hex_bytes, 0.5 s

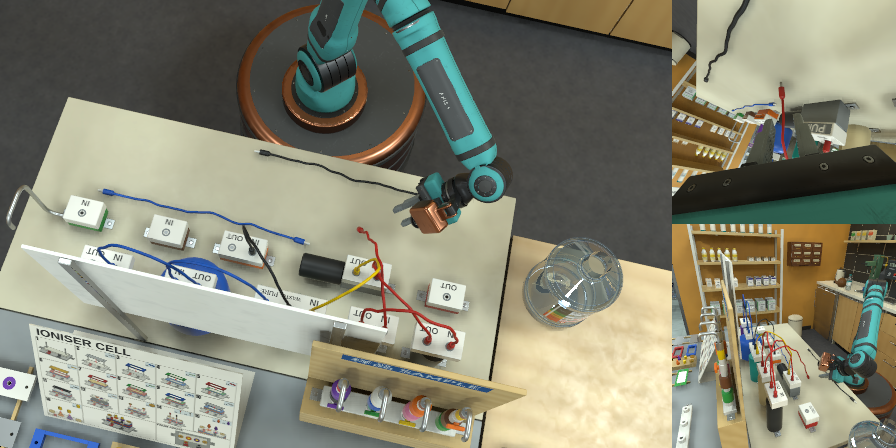R 237 1602 583, -75 65 -14, 55 48 -68, 27. Base. Camera 2494, 5 94 33, 100 -5 0

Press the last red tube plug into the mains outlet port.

86F8378B287E817826C23800800800
